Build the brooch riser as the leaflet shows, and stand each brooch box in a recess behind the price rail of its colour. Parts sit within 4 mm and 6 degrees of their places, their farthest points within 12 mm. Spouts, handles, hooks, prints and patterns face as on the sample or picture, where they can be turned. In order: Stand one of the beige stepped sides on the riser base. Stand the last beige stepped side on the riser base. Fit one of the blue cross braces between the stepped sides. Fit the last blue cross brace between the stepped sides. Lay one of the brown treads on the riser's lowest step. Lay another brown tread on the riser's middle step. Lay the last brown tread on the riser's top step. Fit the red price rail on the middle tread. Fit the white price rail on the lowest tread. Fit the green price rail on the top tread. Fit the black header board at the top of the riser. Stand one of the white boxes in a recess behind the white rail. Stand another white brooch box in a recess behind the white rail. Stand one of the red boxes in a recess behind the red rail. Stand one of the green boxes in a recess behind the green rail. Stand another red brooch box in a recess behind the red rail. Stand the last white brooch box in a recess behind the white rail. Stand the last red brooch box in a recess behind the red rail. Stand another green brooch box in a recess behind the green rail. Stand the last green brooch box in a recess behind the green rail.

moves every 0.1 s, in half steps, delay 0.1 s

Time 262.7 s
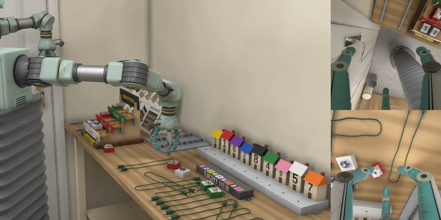C514 R498649679496600501486499599062t500461647i533519646m466520647e467561622 L344581804500600500597500476142t500582647i571459647m429459647e290532759

R510518485e504506509
R501512494e505506512
Re503506511
hold
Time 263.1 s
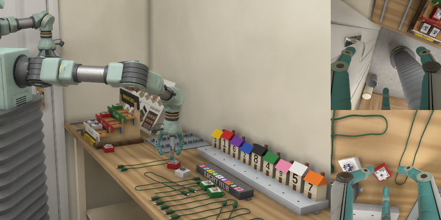C514 R501653676497600501489498599062t500461647i533519646m466520647e467562622 L344581804500600500597500476142t500582647i571459647m429459647e290532759

hold
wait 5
R497496501
hold
hold
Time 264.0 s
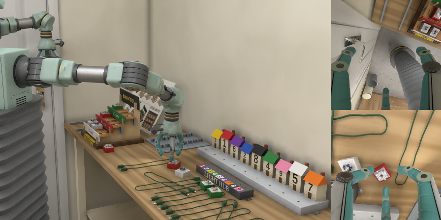C514 R500653676497600501489498599062t500461647i533519646m466520647e467562622 L344581804500600500597500476142t500582647i571459647m429459647e291532759

R499500502
R499504502
R501512503
R501518503500498500500
R501526503
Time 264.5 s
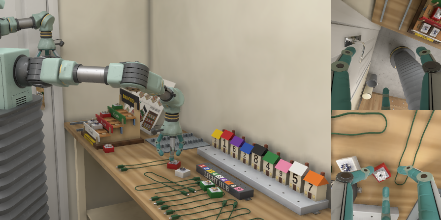C514 R501654677497600501489498599062t500461647i533519646m466520647e467563623 L344581804500600500597500476142t500582647i571459647m429459647e291532759

R499528502
R499528502
R497524501
R498518499
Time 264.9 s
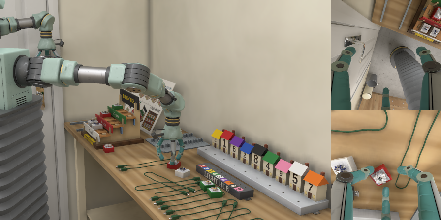C514 R501659677497600501488499599062t500461647i533519646m466520647e468564626 L344581805500600500597500476142t500582647i571459647m429459647e291532759

R497510496
R496504498
hold
hold
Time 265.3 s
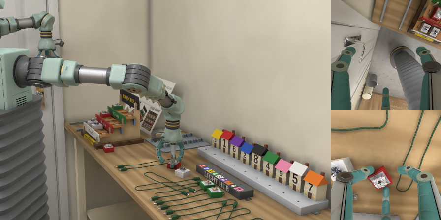C514 R501662677497600501488499599062t500461647i533519646m466520647e468565627 L344581805500600500597500476142t500582647i571459647m429459647e290532759

hold
Rt500504500i497498500m504497500
Rt500512500i491495500m510494500
Rt500504499i495498499m505497498
Rt500502500i498499500m503498499
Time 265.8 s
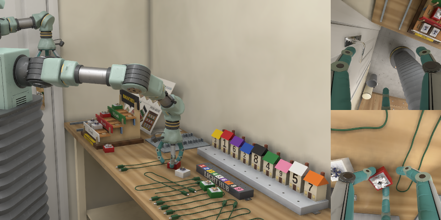C514 R501662678497600501488499599050t500467647i529516646m471517647e468565627 L344581805500600500597500476142t500582647i571459647m429459647e290532759

Rt500501499i499500500m502498499
Rt500507499i495497499m505496499
Rt500510498i491495498m509494498
hold
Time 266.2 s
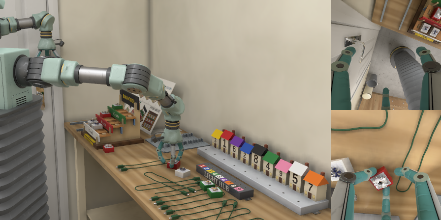C514 R501662678497600501488498599047t500468646i525515646m473517646e468565627 L344581805500600500597500476142t500582647i571459647m429459647e290532759

Rt500507498m508492497
R498490499m507491497
R496482500m507490497
R486470510500498500500
